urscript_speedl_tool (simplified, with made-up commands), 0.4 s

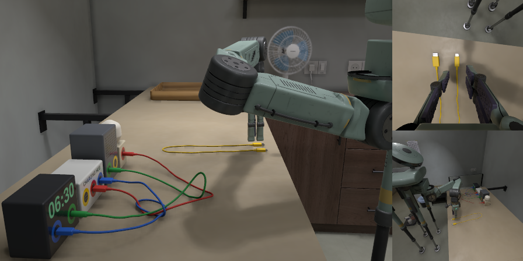R 173 293 1041, 5 100 0, 3 0 -100, 36. Base. Camera 354, 0 26 96, 100 0 0

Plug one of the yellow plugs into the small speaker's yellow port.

speedl(in_tool([0.019, -0.002, 0.039, 0.00, 0.00, 0.00]), a=5)
rq_move(210)
set_base([0.000, 0.000, 0.000])
